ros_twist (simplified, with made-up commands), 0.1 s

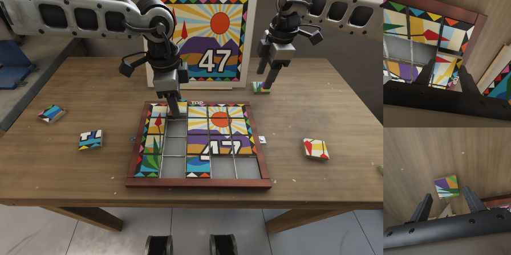R 568 -239 48, -1 1 -100, -100 0 1, 66. L 452 34 52, 0 -12 -99, 100 -2 0, 51. Base. Head -1 53. Camera 115 -1 387, 61 -1 -80, -2 -100 0

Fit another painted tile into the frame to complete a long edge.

right_twist: {linear: {x: 0.004, y: -0.004, z: -0.072}, angular: {x: 0.00, y: 0.00, z: 0.00}}
right_gripper: {position: 0.066}
left_twist: {linear: {x: 0.002, y: 0.007, z: -0.045}, angular: {x: 0.00, y: 0.00, z: 0.00}}
left_gripper: {position: 0.046}
cmd_vel: {linear: {x: 0.000, y: 0.000}, angular: {z: 0.00}}
head: {pan: 0.00, tilt: 0.00}
